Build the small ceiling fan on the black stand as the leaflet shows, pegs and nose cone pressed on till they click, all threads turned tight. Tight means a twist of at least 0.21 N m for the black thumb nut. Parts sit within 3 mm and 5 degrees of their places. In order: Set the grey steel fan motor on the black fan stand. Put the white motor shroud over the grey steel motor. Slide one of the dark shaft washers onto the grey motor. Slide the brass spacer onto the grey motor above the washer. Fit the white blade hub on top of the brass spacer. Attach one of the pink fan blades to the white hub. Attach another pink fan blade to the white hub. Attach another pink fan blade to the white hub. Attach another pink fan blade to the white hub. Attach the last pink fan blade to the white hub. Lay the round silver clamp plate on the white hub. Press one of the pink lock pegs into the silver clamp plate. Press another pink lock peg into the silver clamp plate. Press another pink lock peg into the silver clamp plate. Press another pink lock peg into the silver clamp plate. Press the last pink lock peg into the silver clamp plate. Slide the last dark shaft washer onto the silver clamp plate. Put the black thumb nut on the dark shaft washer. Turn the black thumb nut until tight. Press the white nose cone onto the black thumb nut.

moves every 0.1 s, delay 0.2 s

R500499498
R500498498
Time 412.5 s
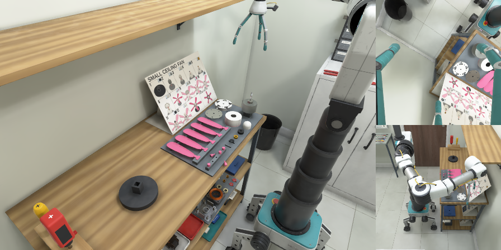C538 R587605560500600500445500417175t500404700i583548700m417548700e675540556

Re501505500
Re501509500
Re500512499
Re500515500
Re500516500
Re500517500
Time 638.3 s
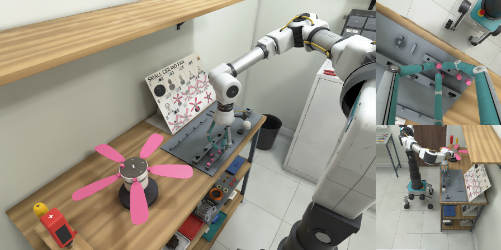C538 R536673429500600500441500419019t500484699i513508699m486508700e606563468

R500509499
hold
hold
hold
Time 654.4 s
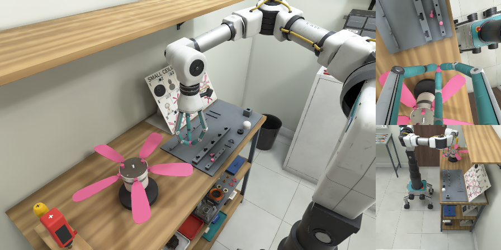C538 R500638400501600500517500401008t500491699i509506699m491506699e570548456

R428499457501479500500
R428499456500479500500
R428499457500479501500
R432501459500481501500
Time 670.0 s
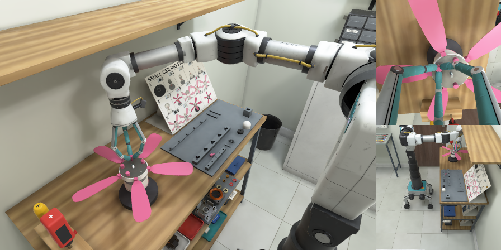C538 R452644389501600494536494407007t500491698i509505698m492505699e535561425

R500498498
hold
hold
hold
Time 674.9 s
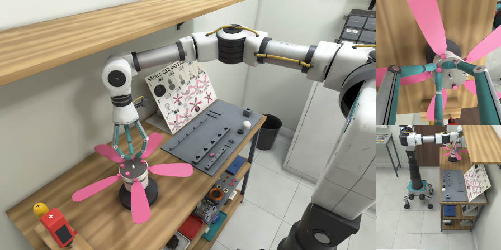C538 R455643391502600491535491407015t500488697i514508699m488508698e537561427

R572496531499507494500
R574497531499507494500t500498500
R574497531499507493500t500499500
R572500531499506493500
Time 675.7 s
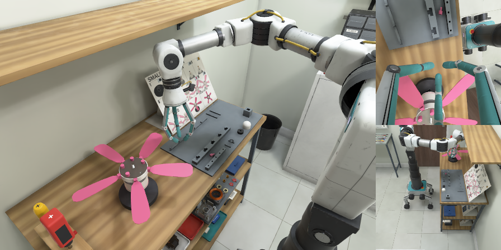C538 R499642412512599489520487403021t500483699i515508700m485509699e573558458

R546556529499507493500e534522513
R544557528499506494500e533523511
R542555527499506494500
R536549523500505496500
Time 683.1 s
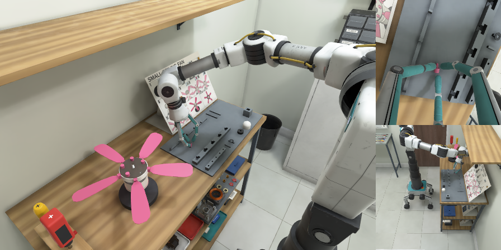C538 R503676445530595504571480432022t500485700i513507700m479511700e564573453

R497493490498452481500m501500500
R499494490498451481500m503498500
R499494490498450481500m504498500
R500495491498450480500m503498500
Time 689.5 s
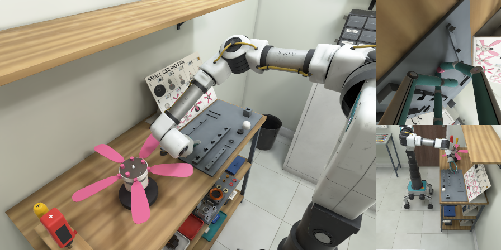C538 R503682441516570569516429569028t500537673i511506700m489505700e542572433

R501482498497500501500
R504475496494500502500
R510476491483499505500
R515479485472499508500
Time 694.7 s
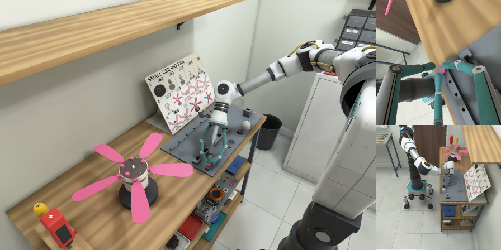C538 R523672411476574437519567571019t500484700i514508700m486508700e622584466

R499493492517536478500e479462507
R498495492518537477500
R497496492518539476500
R497496493519541476500
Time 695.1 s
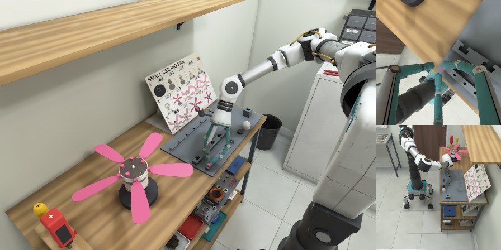C538 R522670410475589460558546568020t500484700i514508700m486508700e617573468

R496496494520541476500
R495497495520540477500
R495500496517533481500
R497506497512524486500
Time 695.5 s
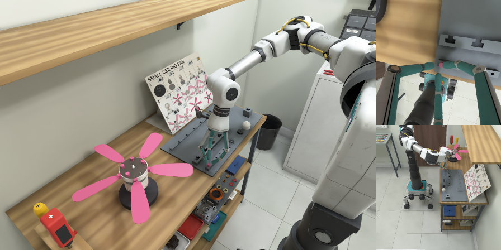C538 R522670410489599488590515541020t500484700i514508700m486508700e596563467

R499507498507514492500
hold
hold
hold
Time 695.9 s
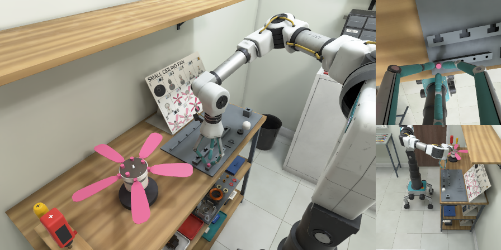C538 R522672410499600500597501523020t500484700i514508700m486508700e584562463

R500500498
hold
hold
hold
hold
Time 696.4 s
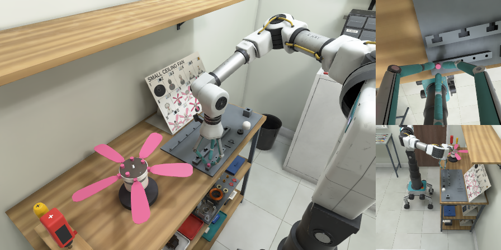C538 R522673410500600500598500522020t500484700i514508700m486508700e583562463

Re507511502
Re512523503
Re516533503
Re519537503
Re518538501
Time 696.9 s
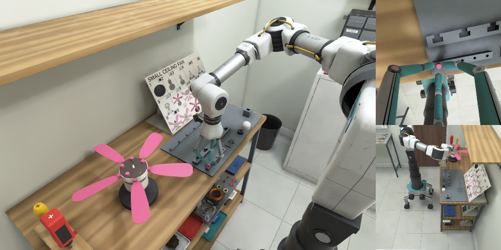C538 R522673410500600500598500522020t500484700i515508700m486508700e585568463

Re516537499
hold
hold
hold
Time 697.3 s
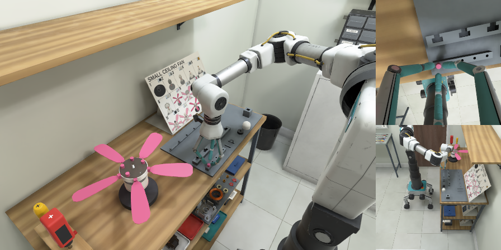C538 R522673410500600500598500522020t500484700i515508700m486508700e589577464

hold
hold
R501503499
R501507499
R501511499
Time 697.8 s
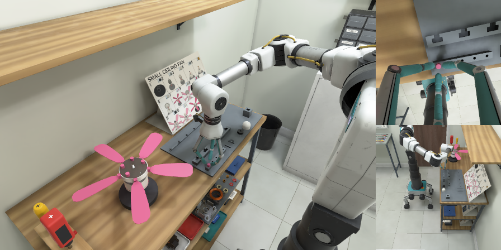C538 R522673410500600500598500522020t500484700i514508700m486508700e590580463

R500512498
R500509498
hold
hold
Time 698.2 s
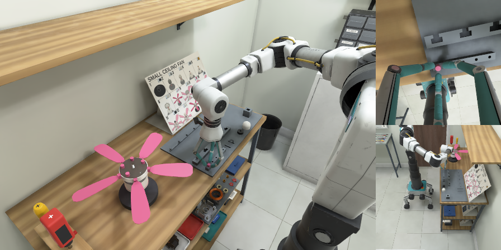C538 R522676410500600500598500522020t500484700i515508700m486508700e590581463

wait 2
Rt500505500i495497500m505497500
hold
Rt500506500i495497500m505497500
Rt500506500i495497500m505497500
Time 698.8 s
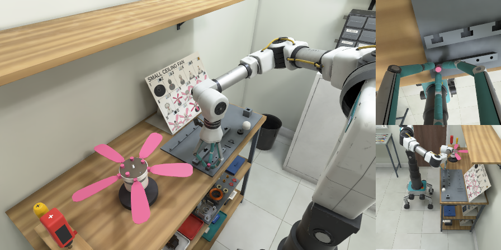C538 R522677410500600500598500522017t500485700i513507700m487508700e590582463

Rt500503499i495498498m505497498
Rt500507496i490495495m510494495
Rt500511495i485492493m515492493
hold
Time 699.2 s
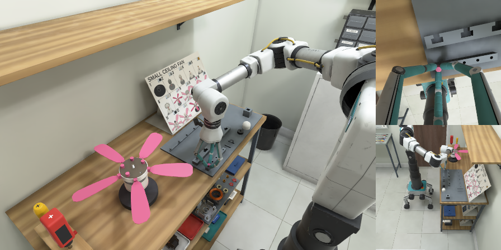C538 R522677410500600500598500522009t500489700i510505700m490506700e590582463

Ri486492494m514492494
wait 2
R500495499
R500490499
R499483498500501500500
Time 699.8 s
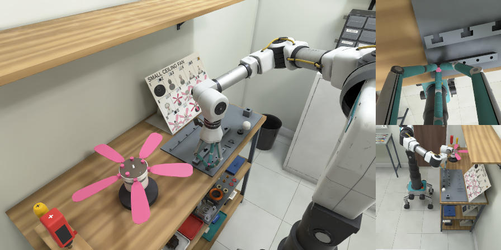C538 R522677410500600500598500522007t500490699i509505699m491505699e590582463

R498476497500503500500
R492464495500512500500
R485452493500522499500
R476438489500534499500
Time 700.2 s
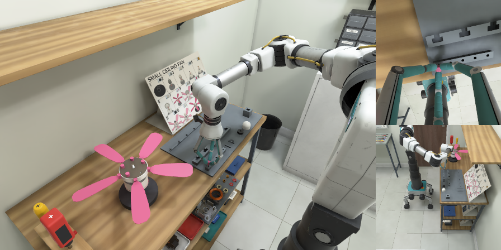C538 R522670410500600500598500518007t500490699i509505699m491505699e590579463

R471431486500543499500
R466428484500549499500
R462433480500552499500
R452450473499552500500
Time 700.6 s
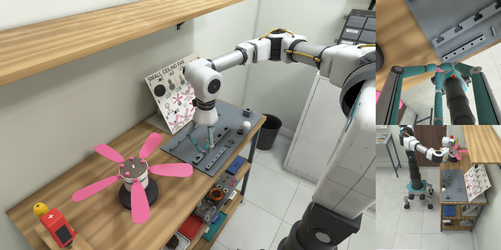C538 R513650406500600500597500477007t500490699i509505699m491505699e582572462

R442469465500553500500
R434485459500553500500
R430494455500553499500
R428497454500553500500
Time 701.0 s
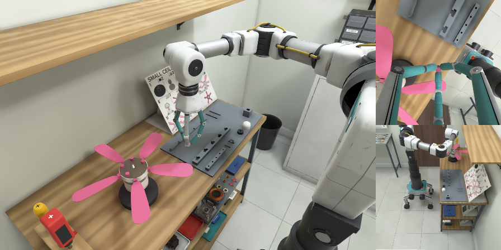C538 R497638397501600499569499428007t500490699i509505699m491505699e564568453

R429499454500552500500
R432501456500549501500
R439503461500545501500
R456510471500533501500
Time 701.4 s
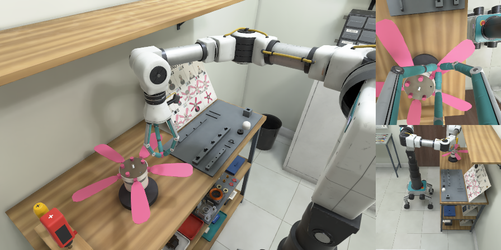C538 R477637384501600499526498403007t500490699i509505699m491505699e549568441

R474515483500520501500
R489514492
hold
hold
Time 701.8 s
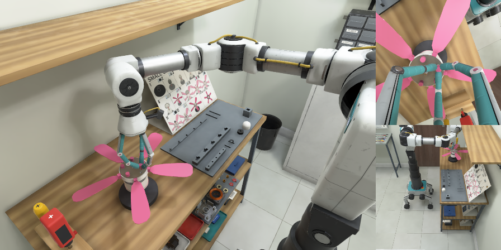C538 R463641375501600498491498400007t500490699i509505699m491505699e537569427

hold
hold
Rt500514495i479489491m521488490
R501500498t500516494i478488490m523487489
R501501498500500501500i477488490
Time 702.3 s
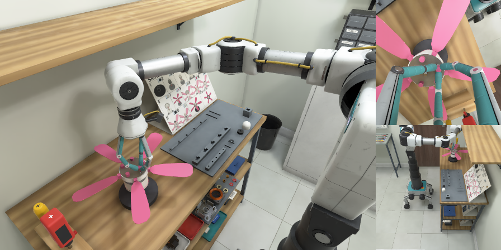C538 R462642375500600498489498401007t500490699i509505699m491505699e537571426

R501503498
R500504499
R500504499
R500504498
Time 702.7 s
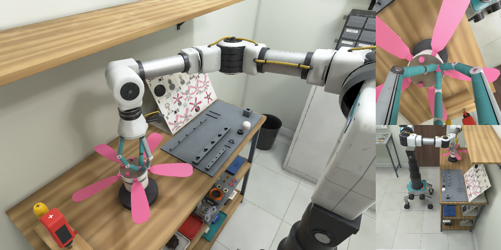C538 R463643375499600498489498401007t500491699i509505699m491505699e537571427

R502504497501500502500
R502505497502500503500
R502505498503500503500
R502505498503500503500
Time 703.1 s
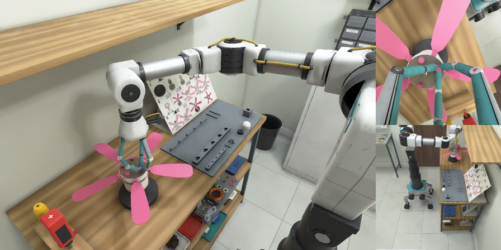C538 R463644375499600498489498401007t500491699i509505699m491505699e537572427

R500499499500500500500
R500498499500500500500
hold
hold
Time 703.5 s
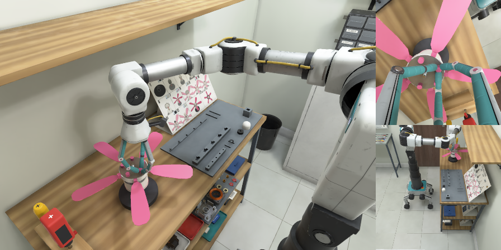C538 R463645375496600500489500401007t500491698i509505699m491505699e538571428

hold
hold
Rt500517493i474487487m526485486
R500500498501500501500t500523490i467483482m533481481
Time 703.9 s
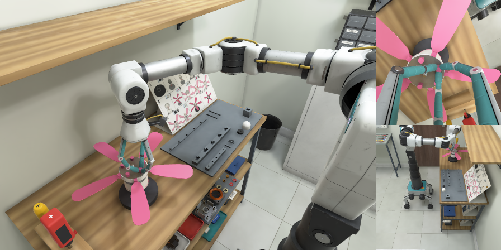C538 R463644375496600500489500401007t500491699i509505699m491505699e538571428

Rt500524490i466482482m534480481
R501502498
R501504499
R500506499
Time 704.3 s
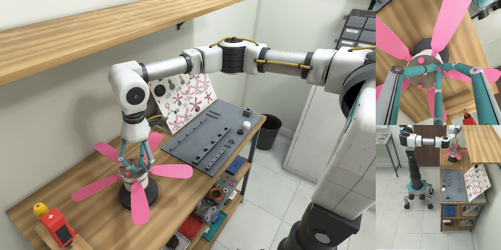C538 R463644375495600500489500401006t500491698i508505699m491505699e538571428

R500508499
R500509499
R500510499
R500510499
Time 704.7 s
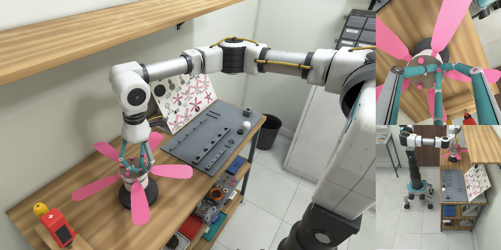C538 R463645375495600501489500401006t500491698i508505699m491505699e538572428

R500512499
R500513499
R500515499t500525489i467481482m533481482
R500516499
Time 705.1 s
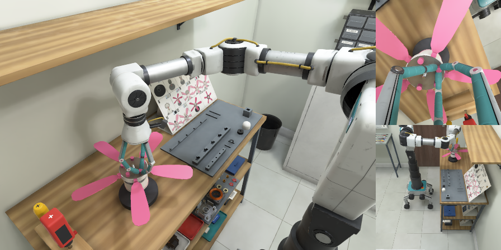C538 R463646375495600501489500401006t500492698i508505699m491505699e538572428

R499500499500500500500
R499497499500500499500
hold
hold
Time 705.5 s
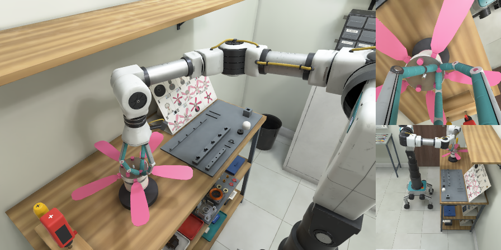C538 R463647375494600501489500401006t500492697i508505699m492506699e538573427

hold
hold
R501499499500499500500t500521491i471484485m528483485
Rt500509497i488493495m512493495
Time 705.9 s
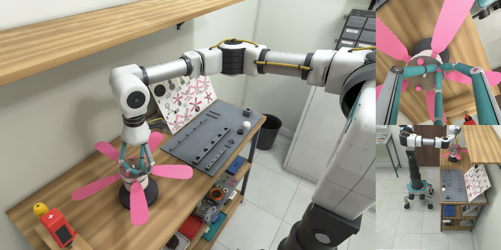C538 R463647375495600500489500401006t500492697i508505699m491506699e538572427

Rt500499500i500500501m500500501
R501499498t500499500i501500500m499500500
Rt500499500i501500500m499501500
Rt500499499i501501499m499501499
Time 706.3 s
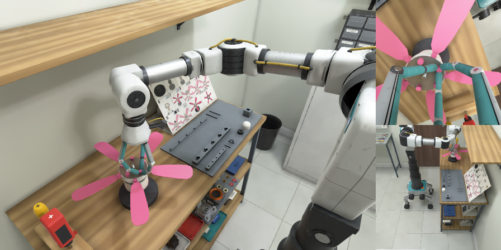C538 R463647375495600500490500400009t500490698i510506700m490507700e538572428

Rt500496500i504502500m497502500
R501497499501501500500t500492501i506503500m495503500
R502490500m495502500
R505483503
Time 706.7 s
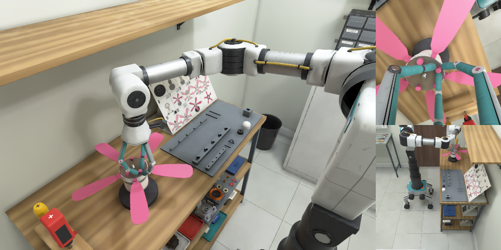C538 R463646375495600500490500400019t500485698i514508699m487508699e538572428

R517481515500503500500t500499501
R532485530500506500500
R547491546500509499500
R557495554499510499500
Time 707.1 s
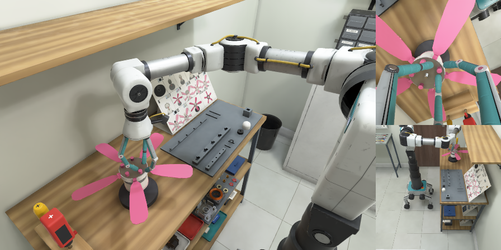C538 R465642377495600501488501401025t500481699i517509699m483510699e539570429

R561497558499511498500
R563498559499511498500
R563499559500512498500
R563501558500512498500
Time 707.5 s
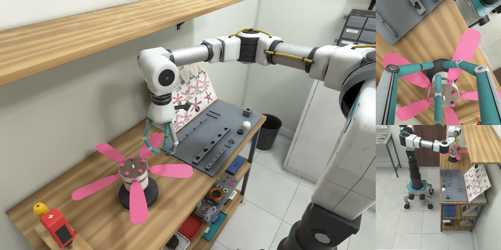C538 R482641395496600501477500403025t500481699i517509699m483510699e554570446

R563509554500512498500
R564517551500511498500
R565526547500511498500
R565531545500511499500e578508518
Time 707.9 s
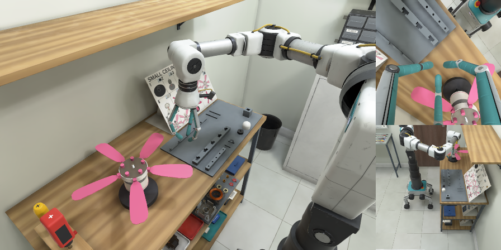C538 R502642414497600501465500406025t500481700i517509699m483510699e576570460

R566534544500511499500e579506513
R565535543500512499500
R565536543500512498500
R564537543500511498500
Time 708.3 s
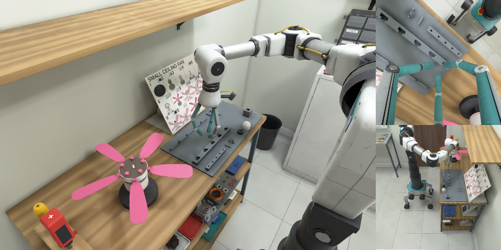C538 R522652429498600501454500411025t500481699i517509699m483510699e600573467

R560539541500509499500
R554540537500507499500
R542536529
R529530521
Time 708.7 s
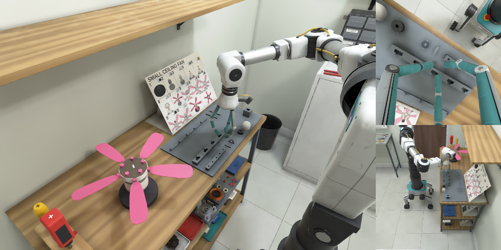C538 R542664444499600500444500417025t500481700i517509699m483510699e624575467

R516519511
hold
hold
hold
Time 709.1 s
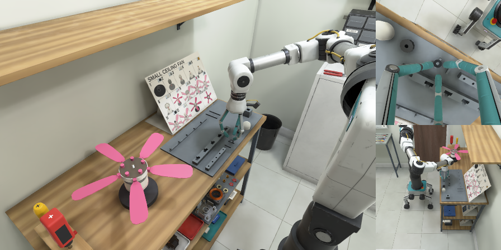C538 R552674451500600500442500419025t500481700i517509699m483510699e635576466

R500499499
hold
R500500499500501500500
R500504499500502500500
R500510499500504501500
R500514498500505501500
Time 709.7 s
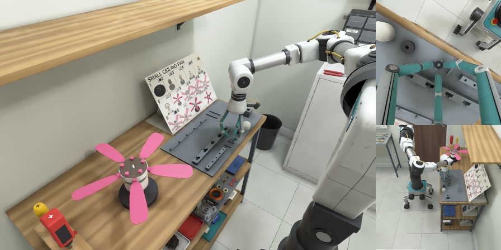C538 R552674451500600500441500419025t500481700i517509699m483510699e635576466

R500515498500506501500
R500511498
hold
hold
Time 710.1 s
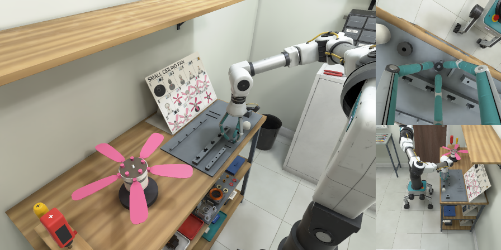C538 R552678451499600500438500422025t500481700i517509699m483510699e635578465

hold
hold
Rt500503500i498499500m502499500
Rt500505500i496498500m504498500
Rt500505500i496498500
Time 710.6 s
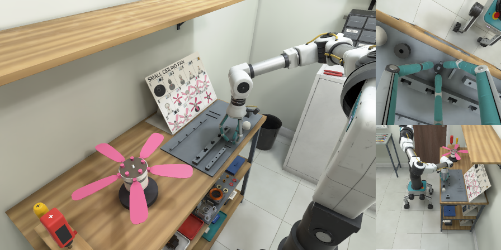C538 R552680451499600500436500423025t500481700i517509699m483510699e635578465

Rt500505500i496498500m504498500
Rt500505500i496498500m504498500
Rt500501500i500500501m504498500
Rt500503498i496498498m505497498
